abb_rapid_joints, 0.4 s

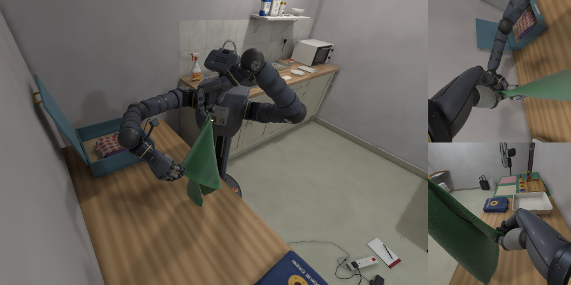R joints 95 23 -78 55 133 -72 1, 611 -8 1119, -52 51 -69, 70 72 0, 0, tips 14 42 124, 22 51 126, 3 50 125, -13 47 121, -27 49 110. L joints 122 27 -70 73 117 -85 -51, 524 50 1332, 51 -6 -86, 19 98 4, 0, tips 16 -44 123, 22 -53 126, 3 -45 125, -13 -47 122, -28 -49 109. Torso joints 641. Base. Camera 1109 212 1690, -77 -17 -62, -28 96 9
T_ROB_R: MoveAbsJ [94.8,22.8,-78.4,55.4,133.5,-71.6,0.8], vmax, fine, tool0;
T_ROB_R: g_MoveTo 0.0;
T_ROB_R: Set_thumb [13.9,41.9,124.4];
T_ROB_R: Set_index [22.0,51.3,125.9];
T_ROB_R: Set_middle [2.5,50.1,124.9];
T_ROB_R: Set_ring [-12.9,47.0,121.1];
T_ROB_R: Set_little [-27.1,49.4,109.6];
T_ROB_L: MoveAbsJ [122.1,26.7,-69.6,73.1,116.6,-84.7,-50.6], vmax, fine, tool0;
T_ROB_L: g_MoveTo 0.0;
T_ROB_L: Set_thumb [15.6,-44.1,123.3];
T_ROB_L: Set_index [22.1,-53.0,126.5];
T_ROB_L: Set_middle [3.3,-45.3,124.7];
T_ROB_L: Set_ring [-12.9,-47.1,121.5];
T_ROB_L: Set_little [-28.0,-49.3,109.1];
Set_torso [640.9];
Set_base [0.0,0.0,0.0];

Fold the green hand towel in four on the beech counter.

T_ROB_R: MoveAbsJ [98.1,27.5,-82.0,61.2,130.9,-66.7,6.7], vmax, fine, tool0;
T_ROB_R: g_MoveTo 0.5;
T_ROB_R: Set_thumb [21.1,84.8,97.7];
T_ROB_R: Set_index [18.2,25.3,112.0];
T_ROB_R: Set_middle [4.8,38.6,117.9];
T_ROB_R: Set_ring [-12.9,47.7,121.1];
T_ROB_R: Set_little [-27.1,50.1,109.6];
T_ROB_L: MoveAbsJ [124.1,28.8,-73.1,76.4,113.6,-80.5,-41.2], vmax, fine, tool0;
T_ROB_L: Set_thumb [21.8,-82.9,98.1];
T_ROB_L: Set_index [17.8,-23.5,111.3];
T_ROB_L: Set_middle [5.0,-35.0,117.2];
T_ROB_L: Set_ring [-12.8,-47.0,121.5];
T_ROB_L: Set_little [-27.9,-49.5,109.1];
